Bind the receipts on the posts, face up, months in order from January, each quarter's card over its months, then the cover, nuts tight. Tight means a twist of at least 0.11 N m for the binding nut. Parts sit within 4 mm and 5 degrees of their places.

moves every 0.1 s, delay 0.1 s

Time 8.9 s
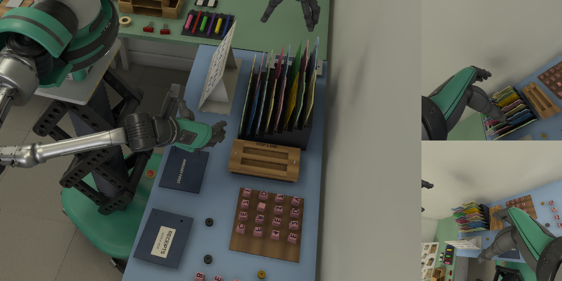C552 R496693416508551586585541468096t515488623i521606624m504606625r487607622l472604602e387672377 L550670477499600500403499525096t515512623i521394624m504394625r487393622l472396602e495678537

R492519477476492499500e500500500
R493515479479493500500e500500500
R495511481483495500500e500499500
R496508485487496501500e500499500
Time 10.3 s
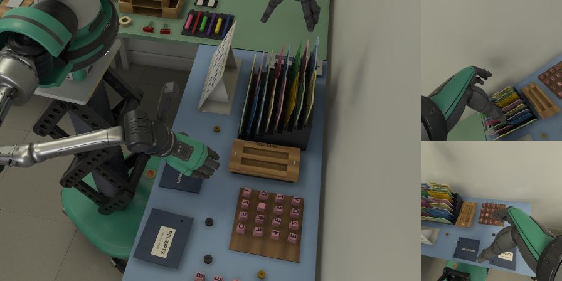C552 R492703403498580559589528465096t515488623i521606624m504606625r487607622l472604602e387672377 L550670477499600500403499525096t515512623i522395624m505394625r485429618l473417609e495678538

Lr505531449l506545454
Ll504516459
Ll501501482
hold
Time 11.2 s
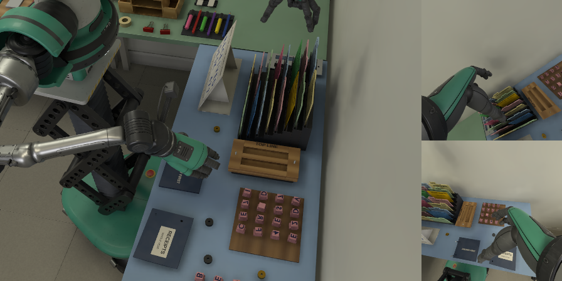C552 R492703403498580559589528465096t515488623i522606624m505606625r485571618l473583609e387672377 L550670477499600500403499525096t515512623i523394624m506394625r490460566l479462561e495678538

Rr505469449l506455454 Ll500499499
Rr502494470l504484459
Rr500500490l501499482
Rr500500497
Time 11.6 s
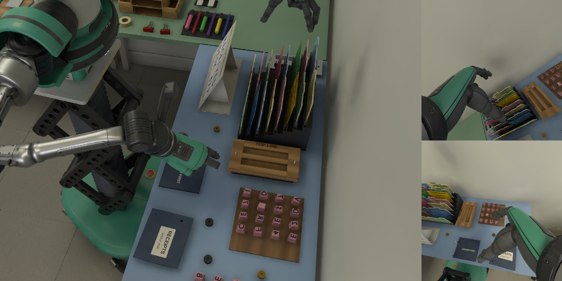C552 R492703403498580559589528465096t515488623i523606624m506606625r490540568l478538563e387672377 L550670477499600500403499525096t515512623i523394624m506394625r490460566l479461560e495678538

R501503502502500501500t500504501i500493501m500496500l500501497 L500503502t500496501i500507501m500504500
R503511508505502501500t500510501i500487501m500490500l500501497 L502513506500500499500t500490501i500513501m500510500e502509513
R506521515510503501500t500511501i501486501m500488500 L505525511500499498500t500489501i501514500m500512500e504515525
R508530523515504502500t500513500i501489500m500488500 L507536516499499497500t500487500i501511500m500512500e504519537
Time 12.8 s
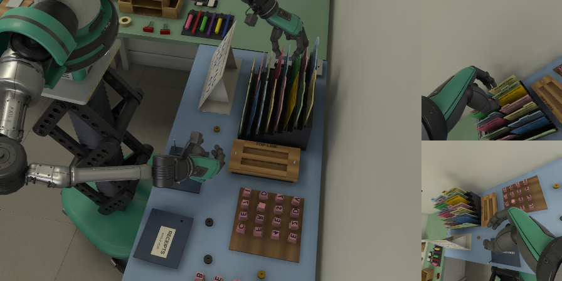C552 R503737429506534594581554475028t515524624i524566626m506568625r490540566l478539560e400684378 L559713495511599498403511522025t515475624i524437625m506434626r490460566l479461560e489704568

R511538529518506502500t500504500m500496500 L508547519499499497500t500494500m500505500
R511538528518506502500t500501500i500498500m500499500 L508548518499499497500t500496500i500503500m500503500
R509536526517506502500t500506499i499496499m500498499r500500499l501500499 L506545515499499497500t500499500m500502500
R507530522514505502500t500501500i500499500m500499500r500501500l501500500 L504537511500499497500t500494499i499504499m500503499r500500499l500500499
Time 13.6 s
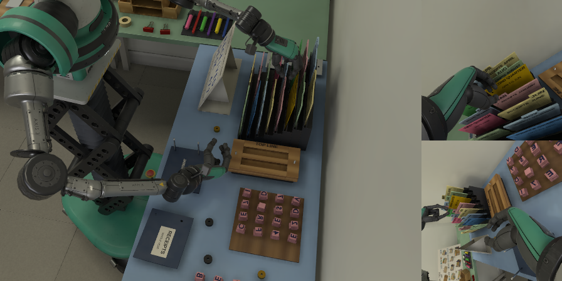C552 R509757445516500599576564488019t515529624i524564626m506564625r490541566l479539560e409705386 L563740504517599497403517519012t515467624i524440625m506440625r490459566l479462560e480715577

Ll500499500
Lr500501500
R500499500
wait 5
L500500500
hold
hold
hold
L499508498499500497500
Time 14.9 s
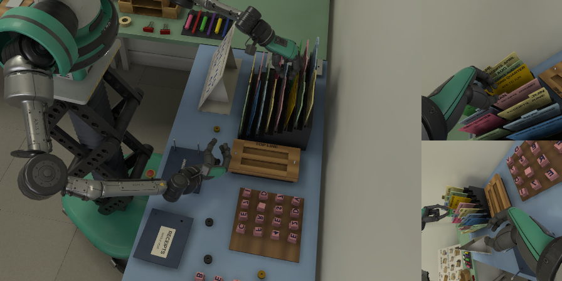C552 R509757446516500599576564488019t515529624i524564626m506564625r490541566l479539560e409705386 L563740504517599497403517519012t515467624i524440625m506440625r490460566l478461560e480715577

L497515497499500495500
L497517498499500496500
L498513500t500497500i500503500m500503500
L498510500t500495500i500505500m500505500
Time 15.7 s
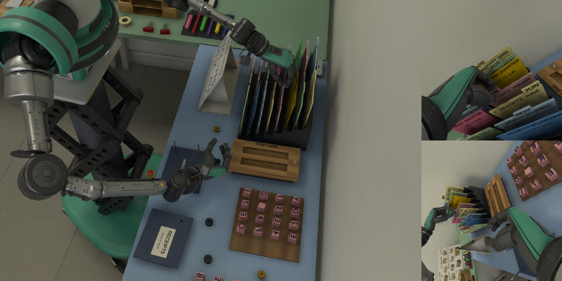C552 R509757446516500599576564488019t515529624i524564626m506564625r490541566l479539560e409705386 L561749503522597495404523519001t515462625i524446626m506446626r490460566l478461560e477718579

Lt501493497i499503498m500503497r500499498l501500498
L500502500t501488495i498505497m500505496r500500497
Lt501488496r500500497l501500497
L500500500t501488496i499506498m500506497r500500497
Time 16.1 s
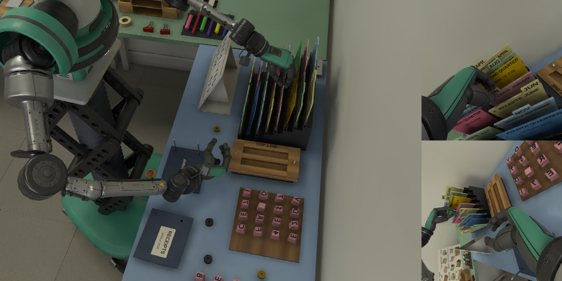C552 R509757446516500599576564488019t515529624i524564626m506564625r490541566l479539560e409705386 L561749503522597495404522519000t515460624i523446625m506446625r490460564l479461557e477718580

Li499506498r500500497l501500498
L500496500501500502500r500500497l500500498
L501490500501500505500r500500497l500500498
L503479499502500509500
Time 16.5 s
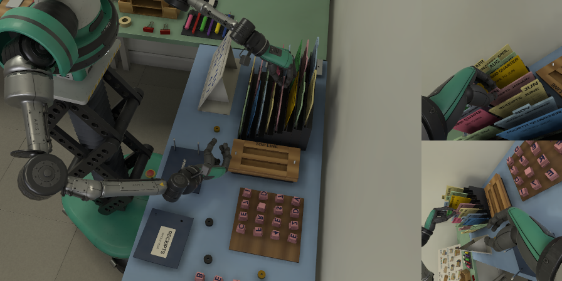C552 R509757446516500599576564488019t515529624i524564626m506564625r490541566l479539560e409705386 L561748504519598496404519519000t515460624i524446625m507446625r490460560l479460555e478717579

L503467500503500513500r500499497l500499498
L501455499502500512500
L500448500501500507500
L499443500r500499499l500499498
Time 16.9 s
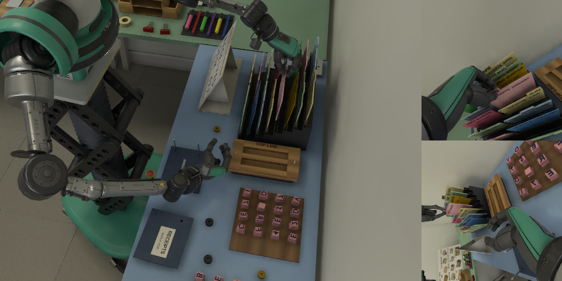C552 R509757445516500599576564488019t515529624i524564626m506564625r490541566l479539560e409705386 L561731503504600499402504520000t515460624i524446625m507446625r490459558l479460553e485710574

L498442501
L494447497501500503500e515475490
L487457490502500509500t502488496r499499499
L480471483503500514500
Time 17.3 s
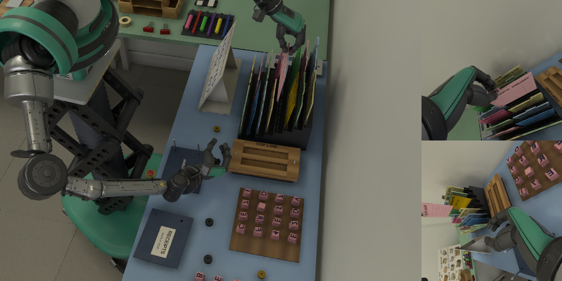C552 R509757446516500599576564488019t515529624i524564626m506564625r490541566l479539560e409705386 L558710502499600500402499520000t515460624i524446625m507446625r490458557l478459551e491700569

L474487478503499517500
L471500476503499518500
L470507476503499519500
L471516477504499519500e503491480
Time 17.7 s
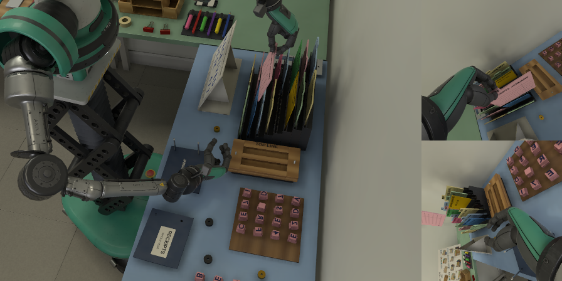C552 R509757445516500599576564488019t515529624i524564626m506564625r490541566l479539560e409705386 L546708493474596504405474518000t516460624i524446625m507446625r490458556l478459551e494696557

L472527477504499519500e503489489
L475538480503499517500e502494494
L478546483502499515500e498506493
L481551485502499513500e494516490
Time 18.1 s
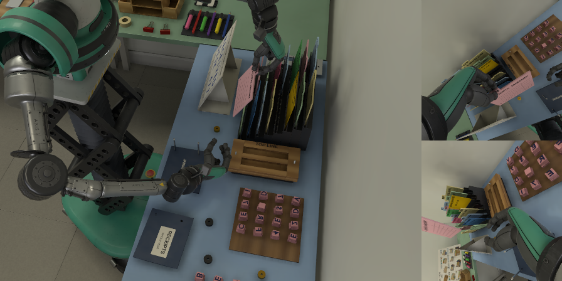C552 R509757446516500599576564488019t515529624i524564626m506564625r490541566l479539560e409705386 L534722484451587509414451515000t516461624i524446625m507446625r490458556l478459551e494694553

L482553486502500512500e492518488
L484548487501500510500e495512491
L487539490501499508500e497506494
L491526493501499505500e499501497
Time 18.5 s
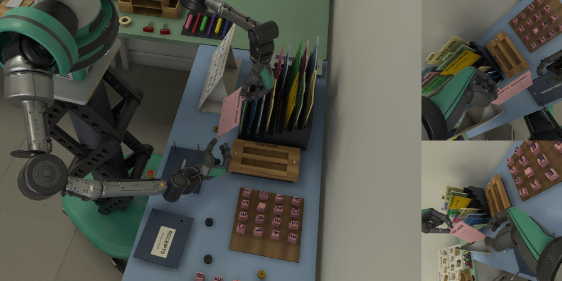C552 R509758445516500599576564488019t515529624i524564626m506564625r490541566l479539560e409705386 L527741479439578511423438513000t516461624i524446625m507447625r490458556l478459551e492700549

L495512496500500502500e501498499
L499503499e501497502
hold
hold
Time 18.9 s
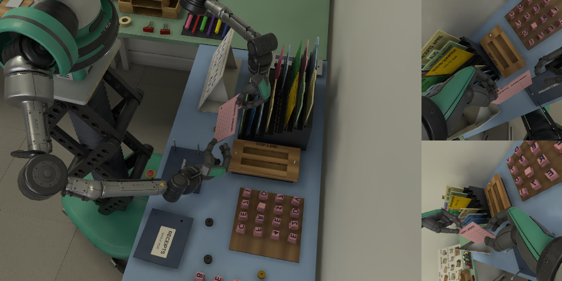C552 R509757445516500599576564488019t515529624i524564626m506564625r490541566l479539560e409705386 L526745478437577511424437513000t516461624i524446625m507447625r490458556l478459551e492699549

hold
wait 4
Lm499504499r500499499
hold
hold
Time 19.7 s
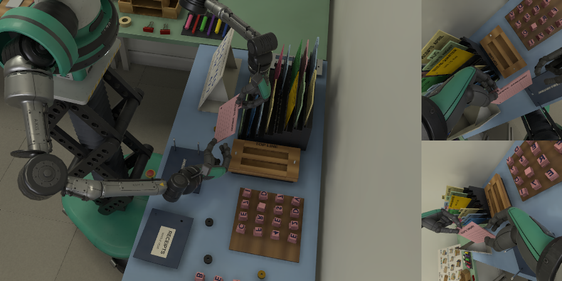C552 R509757446516500599576564488019t515529624i524564626m506564625r490541566l479539560e409705386 L526745478437577511424437513000t516461624i524446625m506447625r490457556l478459551e492699549

R505505506504500498500
R509509513507500495500
R510508520506500496500e505527518
R508503523503501498500t500502500i500497500m501497500e503520514
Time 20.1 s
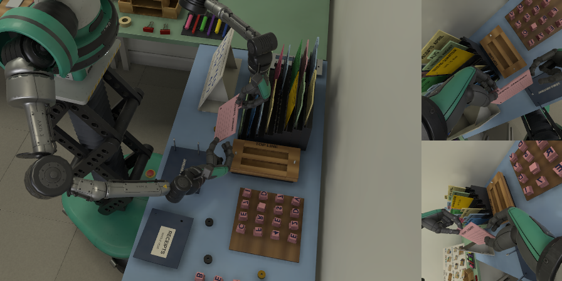C552 R512760450515493599579561492019t515529624i524564626m506564625r490541566l479539560e411713390 L526745478437577511424437513000t516461624i524446625m506447625r490457556l478459551e492699549

R505500522t500505500i500495500m501495500e501514510
R502498518i500494500m500495500e500510507 L499499500
R501498510t500504500i500494500m500494500e500505504
Rt500504500i500494500m500494500e500502502
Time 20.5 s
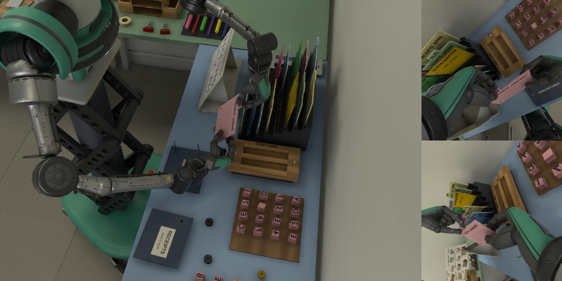C552 R514760458516492598579561492009t515534624i524558626m506558626r490541566l479539560e411717394 L526744478438577511424437513000t516461624i524446625m506447625r490457556l478459551e492699549

Rt500504500i500494500m500494500
R500500500t500504500i500495500m500495500
Rt500501499i500498499m500499499
Rt500506498i499497498m500498498r500500499l500500499
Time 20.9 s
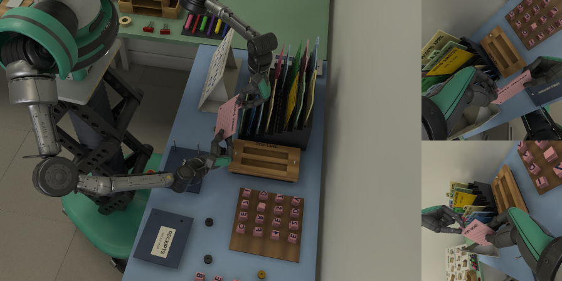C552 R514760457516492598579561492002t515536625i524553626m507553626r490541566l479539560e411717394 L526745478437577511424437513000t516461624i524446625m506447625r490457556l478459551e492699549

Rt501511496i499495497m499496497r500500497l500500497
Rt501513495i498494497m499494497
Rt501512496i498494498r500500497l501500497
Rr500500497
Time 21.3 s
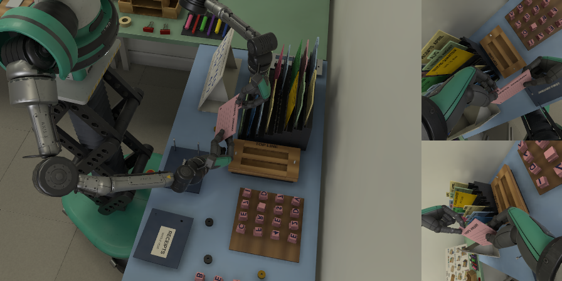C552 R514760458516492598579561492000t515538624i524553625m506553625r490541563l479539557e411717394 L526745478437577511424437513000t516461624i524446625m506447625r490457556l478459551e492699549

Rr500500497l501500498
R500499499r500500497l500500498
hold
Rr500501497l500500498
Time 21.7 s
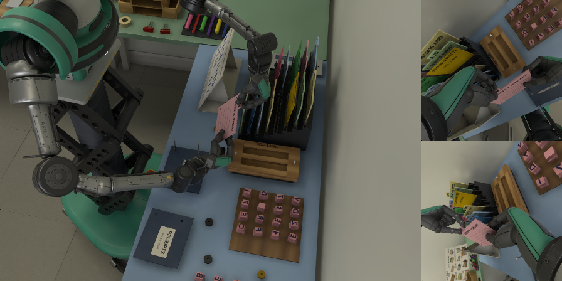C552 R514760457516492598579561492000t515538624i523553625m506553625r490540560l479539554e411717394 L526745478437577511424437513000t516461624i524446625m506447625r490457556l478459551e492699549

R499500500
hold
Rr499501498l500501499 Lt500494498i499503499m500502499
Lt499500500i500501500m500501500
L500500500t500501500i500499500m500499500
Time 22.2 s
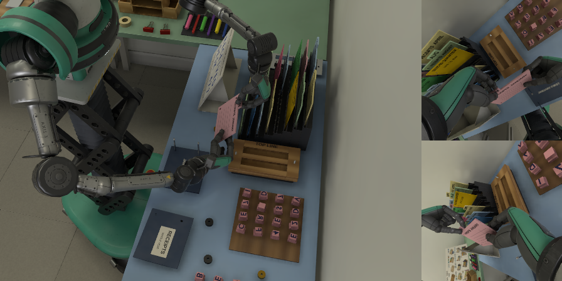C552 R514760457516492598579561492000t515538624i523553625m506553625r490542557l479540552e411717394 L526745478437577511424437513001t516462625i524445625m506446625r490457556l478459551e492699549

Rr500501499l500501499 Lt500501500i500498500m500498500
Lt500501500i500497500m500497500
Lt500502500i500497500m500497500
Lt500505500i500495500m500494500r500501504l500500502
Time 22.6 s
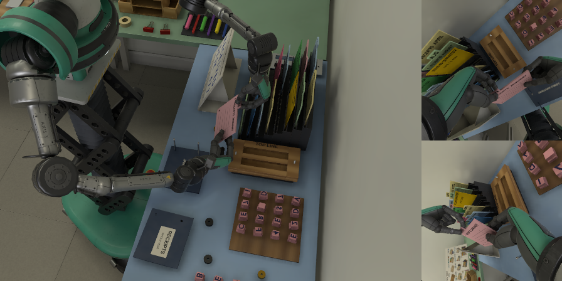C552 R514760457516492598579561492000t515538624i523553625m506552625r490543556l478541551e411717394 L526745478437577511424437513006t516464625i524442625m506443625r490457556l478459551e492699549

Ll500501503
Lr500502507l501502506
hold
Lr500500503l500500503
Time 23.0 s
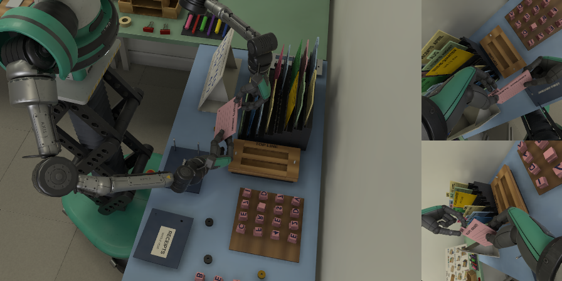C552 R514760457516492598579561492000t515538624i523553625m506552625r490543556l478541551e411717394 L526745478437577511424437513014t515468625i524438625m506439625r490459563l479461556e492699549

Lr500500502l500500502
L504494500r500500502l500500502
L511485499
R496502499501500501500 L516483506499500497500t499500500r500500501
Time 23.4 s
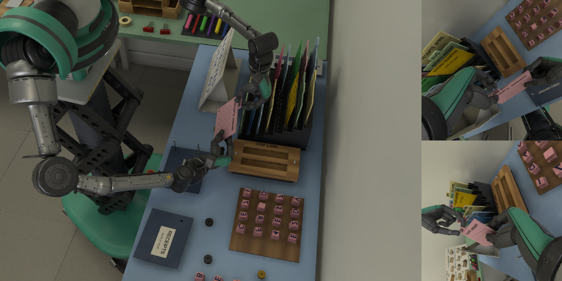C552 R514760457516492598579561492000t515538624i523553625m506552625r490543556l478541551e411717394 L528742478437577511424437513014t516468625i524438625m506439625r490459565l478461559e493697547

R488506497501500505500 L517489522498500490500
R481507495500500510500 L516497537497500485500
R476503493499500514500m500496498l500501500 L512502545497501482500
R475499490499500517500 L509506546497501482500
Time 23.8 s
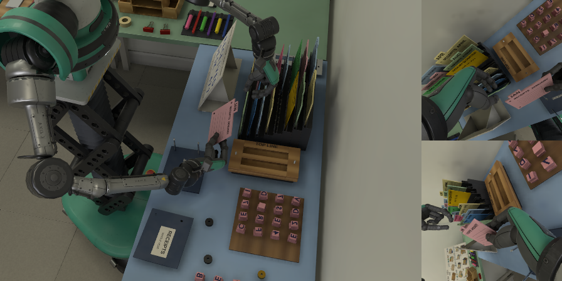C552 R507762455517494598571570492000t515538624i523553625m506552625r490543556l478541551e407712390 L535740490453588508413452515014t515468625i524438625m506438625r490459565l478461559e492699563

R475496487499500518500 L508507545497501482500e486505558
R476494485500500518500 L508508544497501482500t500499500i500502500m500501500
R476493485500500519500 L509508544497501482500
R476494486499500519500 L509508544496500483500t500499500i500501500
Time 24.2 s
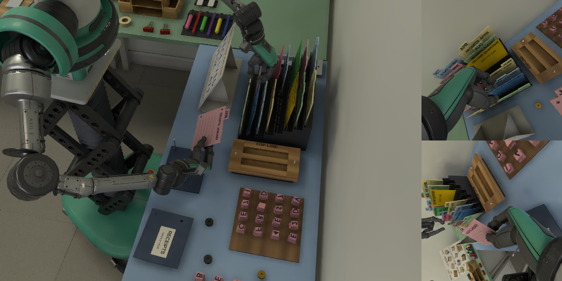C552 R497760450520499598550586491000t515538624i523553625m507553625r490543556l478542551e403700382 L540744509478597504404477518013t515467625i524440625m506439625r490459565l478461559e485700586

R477494486499501519500 L509507545496500483500
R477495487499500518500 L509509545497501482500
R477496487500500518500 L509512545497501482500
R476501486500500519500 L508515540497501484500
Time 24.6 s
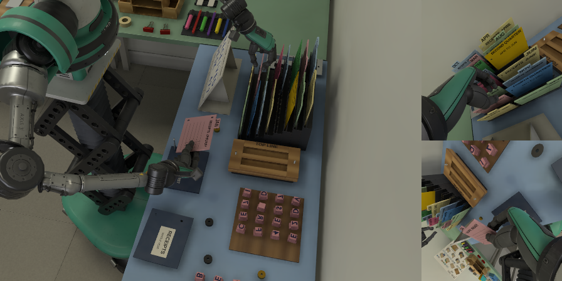C552 R487758444521505598525596489000t515538624i523553625m507553625r490543556l478542551e399691379 L545748527503600499402503519012t515467625i524440625m506439625r490459565l478461559e473699605

R476507486500500519500 L506517532497500487500
R479511488500500516500 L504514520498500491500
R483513490500500513500 L502509510
R488511494500499509500 L501503503
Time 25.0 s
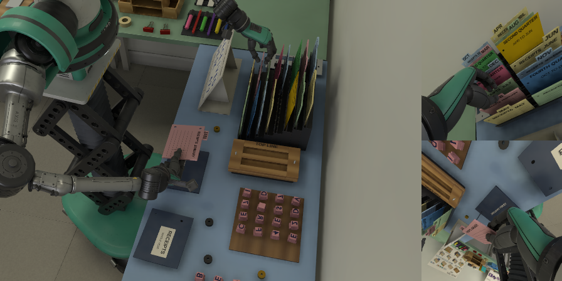C552 R479762439521510597502599489000t515538624i523553625m507553625r490543556l478542551e397689378 L547753536516599496403517519012t515467625i524440625m506439625r490459565l478461559e466697612

R494506497500499505500
R498502499
L500500500500500499500
hold
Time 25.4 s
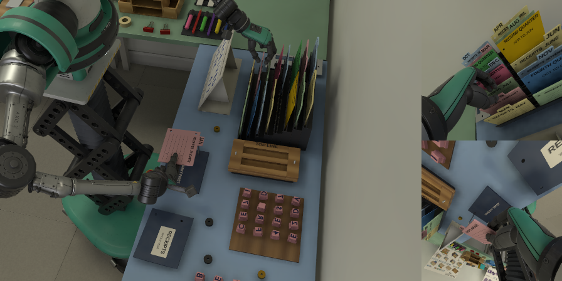C552 R477764438519511597498599489000t515538624i523553625m507553625r490543556l478542551e397689379 L547753537517598496403517519012t515467625i524440625m506439625r490459565l478461559e466697612

hold
hold
R499509498498503499500 L499504501500500498500
R498517497497506499500 L499509501499500495500
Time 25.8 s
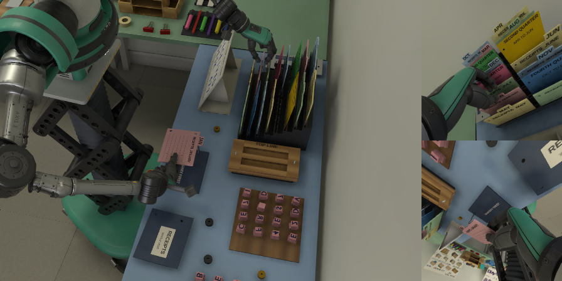C552 R477765438521512597498599488000t515538624i523553625m507553625r490543556l478542551e397689379 L547754537518598496404519519012t515467625i524440625m506439625r490459565l478461559e465697612

R498516497498506499500 L498512501
R499509499 L498511501t500497500i500503500m500503500
R500506500 L498510501t500494500i500505500m500505500e500500500
R500507500 L498508500i500506500m500505500
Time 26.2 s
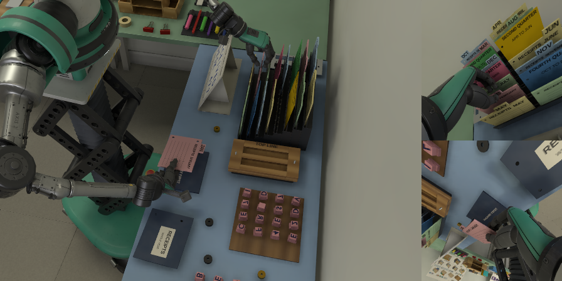C552 R477771437526513596498599487000t515538624i523553625m507553625r490543556l478542551e397690379 L546759537522598496404522519007t515464625i524442626m506442626r490459565l478461559e464698613

R500510500 L498506500t500495500i500506500m500506500
R500511500e506503501 L497505500t500498500i500506500m500506500
R500507500 Lt500496499i499502499m500501499
R500502500 Lt501490496i498504497m500502497r500500499l501500499
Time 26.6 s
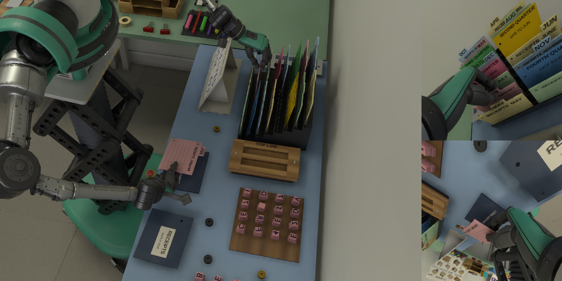C552 R477774437526513596498599487000t515538624i523553625m507553625r490543556l478542551e399692379 L546760537522598496404522519001t515462625i525446627m506446626r490459565l478461559e464698613

Lt502485494i498505496m499504496r500500497l501500497
Li498506496
R500501500 L501499500t502488496m500506498r500500497l501500497
R501507501497500501500 L501493500501500503500t502489496r500500497
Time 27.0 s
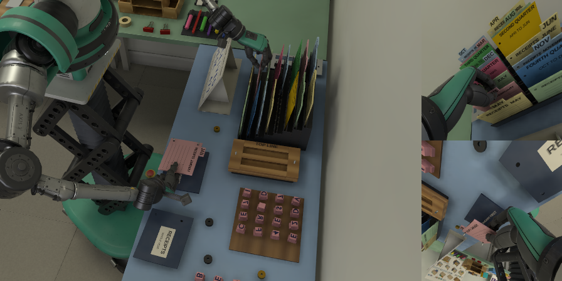C552 R477775437526514596498599486000t515538624i523553625m507553625r490543556l478542551e399692379 L546761537522598496404522519000t515459624i523445625m506445625r490459562l479460556e464699613

R501515502495500501500t501509497i499495498m499497499 L502485500501500507500i499508497m500506497l500500498
R501517502494499501500t500503499i500498499m500499499 L503473500502500511500m499506497r500500497l500500498
R500516502495499502500t500499500i500501500m500501500 L502462500503500514500
R501509500496500501500t500499500i500502500 L500451499502501511500i498507498r500499497l500499498
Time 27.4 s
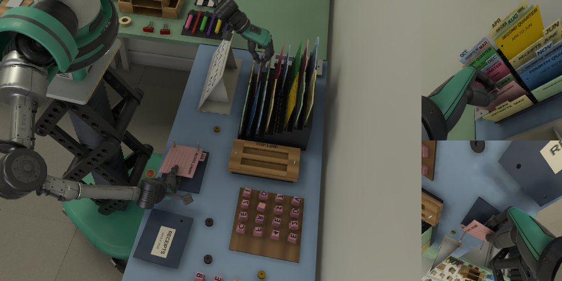C552 R477781438524521595496598479002t515537624i524553625m506554625r490543556l478542551e401694380 L546751537508600499402508519000t515460624i524446625m506445625r490460559l479460553e467695612

R500504498t500499500i500502500m500502500 L499445499
R497500491t500498500i500502500m500503500 L498443501
R495498484t500495500i500507500m500507500r500499502l500499501 L498444499501500501500r500499499l500499499
R495491479t500494500i500509500m500508500r500497503l500500503 L497451487501499504500e517491489
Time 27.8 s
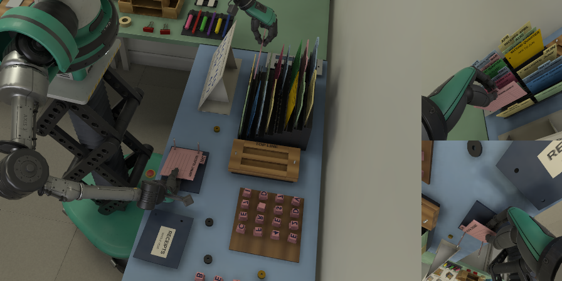C552 R476782434525523594496597478009t515534624i524557626m506558625r490542556l478542551e401693380 L545728537503600499402503520000t515460624i523446626m506445625r490459557l478459552e470689612

R498483479500500498500t500496500r500498506l500499504 L496462472501499507500
R508480490501498492500i500503500l501498506 L494479458502500511500r499499499
R519481503501497486500r500500503 L493492448503500514500
R525485510501496482500r500500502l500500502 L492500444503499515500
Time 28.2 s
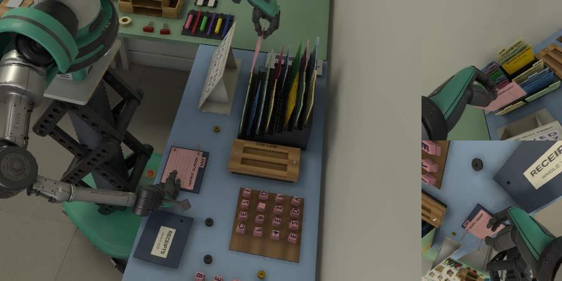C552 R479775430525520595507597478019t515530624i524564625m506563625r490540562l478540557e398691379 L542718522489599502403489520000t515460624i523446626m506446625r490457556l478459551e483690598

R526487511501496481500r500500502l500500502 L492500444503499515500
R526487511501497481500r500500502 L491503445503499515500
R526486511501497481500r500500502 L489506445503499515500e519496443
R525487511501497482500r500500502 L487514447503500514500
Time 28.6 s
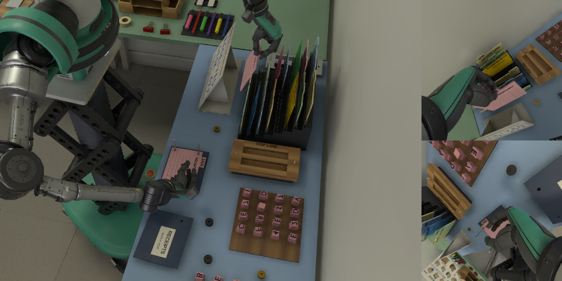C552 R490769435524512596534592480019t515530624i524564625m506564625r490540565l478540559e400694380 L538720499467594506407467517000t515460624i523446626m506446625r490457556l478459551e493690574

R525487512500497482500l501499500 L486521451503500513500
R525488512500497482500 L485531457502499513500
R526486512501497481500 L484536461502499512500
R526486511501497481500 L483539463502499512500
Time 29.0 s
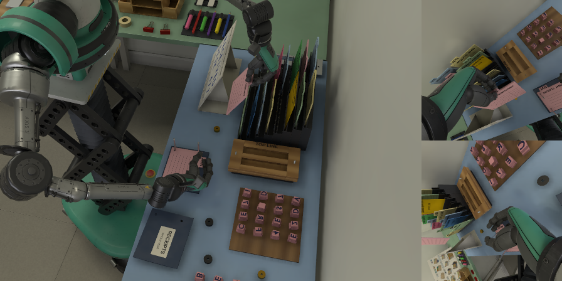C552 R500764440521506598557580483019t515530624i524564625m506564625r490540566l479539559e403700383 L531731481450586509415449515000t515460624i523446626m506446625r490457556l478459551e495693554

R525487511501497482500 L483538465502500511500
R521489509501498485500e510515508 L485533470501500509500
R516492507500499489500 L489525477501499507500
R510495504500499493500 L493515487
